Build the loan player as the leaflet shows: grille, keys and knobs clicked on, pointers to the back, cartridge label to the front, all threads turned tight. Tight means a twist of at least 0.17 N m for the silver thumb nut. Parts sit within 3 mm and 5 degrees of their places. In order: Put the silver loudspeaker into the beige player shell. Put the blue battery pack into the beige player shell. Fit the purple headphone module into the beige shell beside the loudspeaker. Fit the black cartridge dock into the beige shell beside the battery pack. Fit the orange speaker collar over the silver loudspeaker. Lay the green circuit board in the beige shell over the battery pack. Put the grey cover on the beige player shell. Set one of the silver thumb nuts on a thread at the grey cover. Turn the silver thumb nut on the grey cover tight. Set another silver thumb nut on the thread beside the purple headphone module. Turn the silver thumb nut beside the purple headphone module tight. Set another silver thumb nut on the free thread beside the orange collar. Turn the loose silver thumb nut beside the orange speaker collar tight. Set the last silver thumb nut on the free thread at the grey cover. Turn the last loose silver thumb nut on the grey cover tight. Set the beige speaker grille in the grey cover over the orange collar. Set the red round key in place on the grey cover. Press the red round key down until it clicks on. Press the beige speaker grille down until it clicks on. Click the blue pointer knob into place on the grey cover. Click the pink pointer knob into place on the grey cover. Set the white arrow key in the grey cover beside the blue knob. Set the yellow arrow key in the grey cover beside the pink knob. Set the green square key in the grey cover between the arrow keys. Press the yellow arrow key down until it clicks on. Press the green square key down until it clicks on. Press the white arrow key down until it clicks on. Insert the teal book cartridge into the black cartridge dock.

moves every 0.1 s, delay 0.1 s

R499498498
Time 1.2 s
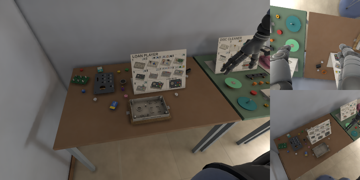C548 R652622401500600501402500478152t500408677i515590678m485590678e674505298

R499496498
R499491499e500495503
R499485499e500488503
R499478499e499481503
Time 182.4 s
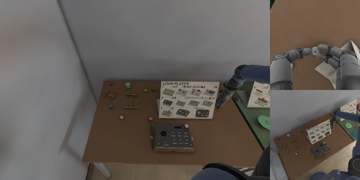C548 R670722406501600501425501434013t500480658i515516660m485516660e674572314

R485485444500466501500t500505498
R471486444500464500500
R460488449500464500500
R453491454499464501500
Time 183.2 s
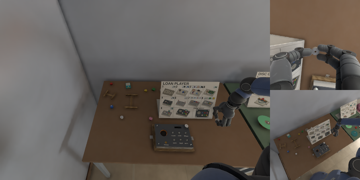C548 R644713368500600502516502401013t500480658i515516660m485516660e686561288

R441495468500464501500
R440495470500464501500
R440495471499464501500e493507519
R440496473499464500500e490508526
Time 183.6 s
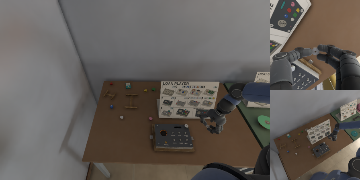C548 R620711354500600502564502423013t500480658i515516660m485516660e686562290

R437497475500463500500
R437498475500463500500
R439498477500464501500t500504499m500493496
R438498479500464501500
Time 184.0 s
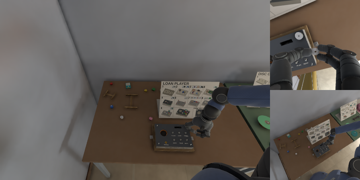C548 R595710344500600502594501467013t500480658i515516660m485516660e680567303

R437499480499464500500e470520549
R436499482499464500500
R436499483500464500500
R439500484500465500500
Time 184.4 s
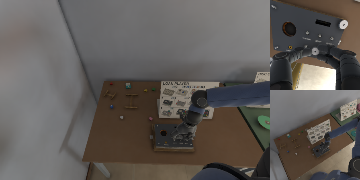C548 R572710336499600502599501513013t500480659i515516660m485516660e667576324

R442500486500467500500e450521549
R449501489500472500500e453516543
R458501492500477500500
R471500494500484500500
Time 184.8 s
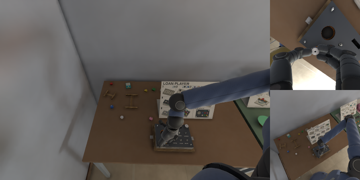C548 R545710330498600502578500563013t500480659i515516660m485516660e646586345

R483499496500490500500
R492499497
hold
R499498499500500500500
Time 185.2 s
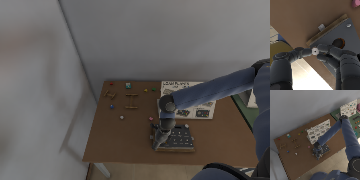C548 R536711328498600501566500575013t500480659i515516660m485516660e637589352

hold
R499499499
R499502499
R499504499
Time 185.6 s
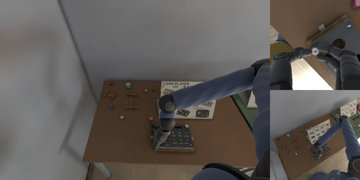C548 R536711328498600501566500575013t500480659i515516660m485516660e637589352

R500505499
R500505498
R499504498
R499503499
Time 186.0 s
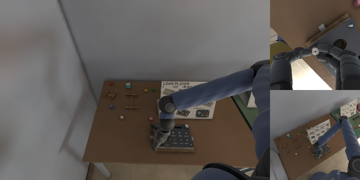C548 R536713328499600501566500575013t500480659i515516660m485516660e637591352

R499503499
R499503499
R499501499
hold
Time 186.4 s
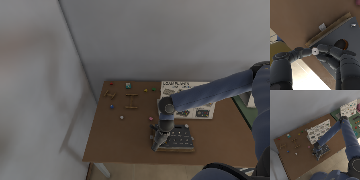C548 R536715328499600501566500575013t500480659i515516660m485516660e637592352

hold
R499500499500498500500t500502499i500498499m500496498
R499500500500497500500t500501500i500499500m500499500
R499500500501497500500t500499500i500501500m500501500
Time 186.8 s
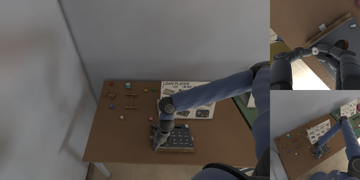C548 R536715328498600501565500576012t500481659i515516660m485515660e637592352

R499500500501496500500t500497500i500503500m500503500
R499500499500486500500t500496500i500505500m500505500
R499499499500476500500t500495500i500505500m500505500
R499498499500471500500t500497500i500504500m500505500e501494501
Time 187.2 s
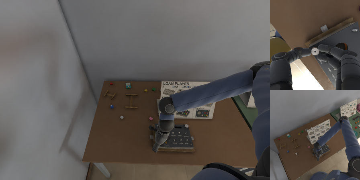C548 R536715328498600501553500585019t500477659i515519660m485518660e637592351

R499498499500472500500t500499500
R499499499500482500500
Rt500501500
hold
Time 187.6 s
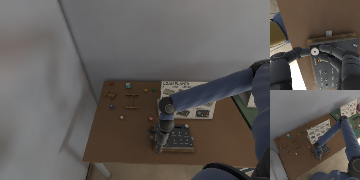C548 R536715329498600501523499597024t500475659i515522660m485522660e637591352

hold
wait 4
Rt500505500i500495500m500495500
R499500499
Rt500505500
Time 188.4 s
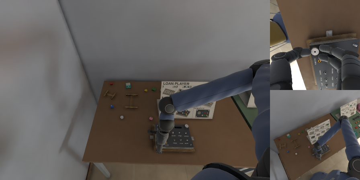C548 R536715329498600501523499597022t500477659i515521660m485522660e637591352

R499499499501503499500t500498500i500495500m500495500
R499499499501508499500m500495500
R499500500500515500500i500495500m500500501
R500500499500529500500i500495500m500501500
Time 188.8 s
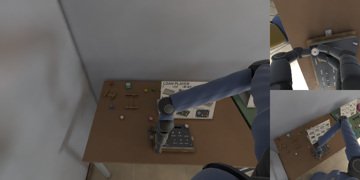C548 R536715329499600502531498595016t500477659i515515660m485517660e636591353

R500499498500542500500
R500499497500548500500t500506498i500498499m500495498e506501495
R500499498500548500500t500513494i500495496m500490495
R499499498500548500500t500518490i500490493m500485492
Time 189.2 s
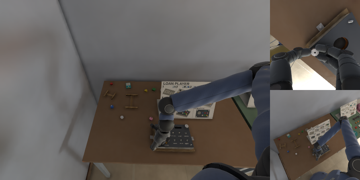C548 R536716329498600502580500561012t500479658i515511660m485517660e637592351

R499498498500548500500t500516491i500489493
R499498498500548500500t500516491i500488493m500483491e505501496
R499499498500549500500t500516491m500482491
R499499498500549500500
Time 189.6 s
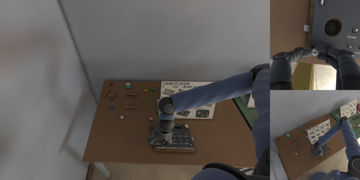C548 R536715329499600501600501503010t500481658i515510659m485517660e638594350

R498499498500549500500
R498499497500548500500e504502496
R498499498501548500500
R498499498501548500500
